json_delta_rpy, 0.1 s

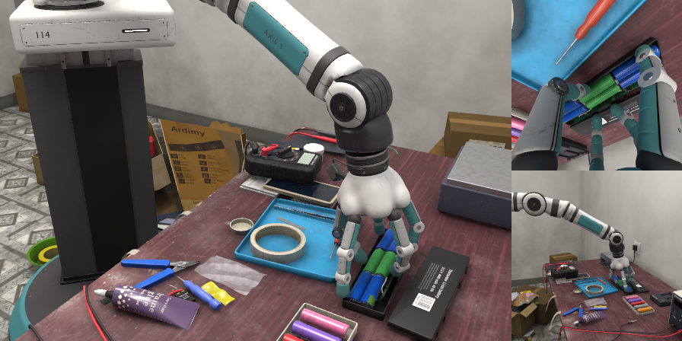R 712 450 785, 16 17 -97, 67 70 24, 47, tips 0 -30 145, 89 -29 145, 18 26 147, -19 27 146, -89 -29 145. Camera 1273 103 1254, -86 23 -45, 25 97 0

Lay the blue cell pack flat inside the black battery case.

{"arm": {"position": {"x": 0.1, "y": 0.2, "z": 2.4}, "grip": 0.33, "thumb": {"thumb_x": 0.0, "thumb_y": -1.1, "thumb_z": 0.2}, "index": {"index_x": 3.5, "index_y": -1.3, "index_z": -2.2}, "middle": {"middle_x": 1.0, "middle_y": 1.1, "middle_z": 0.3}, "ring": {"ring_x": -0.6, "ring_y": 1.1, "ring_z": 0.0}, "little": {"little_x": -2.9, "little_y": -1.1, "little_z": -0.9}}}
